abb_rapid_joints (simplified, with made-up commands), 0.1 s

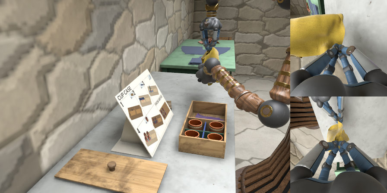R joints 61 107 -98 135 98 -71 127, 490 -222 329, -1 4 -100, 58 -82 -3, 1, tips 0 -11 180, 9 1 181, -1 9 181, -12 2 179. L joints 67 28 -109 120 53 -54 14, 502 -148 150, 19 -84 -51, -74 22 -63, 0, tips 0 8 181, 11 1 184, 1 -10 184, -11 -3 184. Torso joints 428. Base. Camera 394 1338 624, 30 -88 -38, -95 -31 -3
T_ROB_R: MoveAbsJ [60.6,107.3,-97.7,135.0,97.9,-70.6,126.6], v10, fine, tool0;
T_ROB_R: g_MoveTo 0.8;
T_ROB_R: Set_thumb [0.0,-11.1,179.9];
T_ROB_R: Set_index [8.8,0.8,181.4];
T_ROB_R: Set_middle [-1.2,9.3,181.1];
T_ROB_R: Set_ring [-12.2,1.8,179.4];
T_ROB_L: MoveAbsJ [66.7,27.6,-109.4,120.0,52.6,-53.5,14.4], v10, fine, tool0;
T_ROB_L: g_MoveTo 0.0;
T_ROB_L: Set_thumb [0.0,8.0,180.8];
T_ROB_L: Set_index [10.5,0.7,183.9];
T_ROB_L: Set_middle [0.5,-10.2,183.8];
T_ROB_L: Set_ring [-10.7,-3.2,183.6];
Set_torso [427.6];
Set_base [0.0,0.0,0.0];

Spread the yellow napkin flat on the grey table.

T_ROB_R: MoveAbsJ [64.9,104.4,-97.8,134.9,98.0,-67.8,122.0], v200, fine, tool0;
T_ROB_R: g_MoveTo 0.0;
T_ROB_R: Set_thumb [0.0,16.5,160.9];
T_ROB_R: Set_index [-32.2,-0.2,150.4];
T_ROB_R: Set_middle [-0.1,-30.5,149.3];
T_ROB_R: Set_ring [25.7,0.4,151.1];
T_ROB_L: MoveAbsJ [58.4,28.7,-98.8,126.0,48.3,-69.0,22.2], v500, fine, tool0;
T_ROB_L: Set_thumb [0.0,-21.1,160.4];
T_ROB_L: Set_index [-38.6,-0.3,149.9];
T_ROB_L: Set_middle [0.3,37.9,150.0];
T_ROB_L: Set_ring [35.2,-0.3,150.6];
Set_base [0.1,-0.1,0.0];
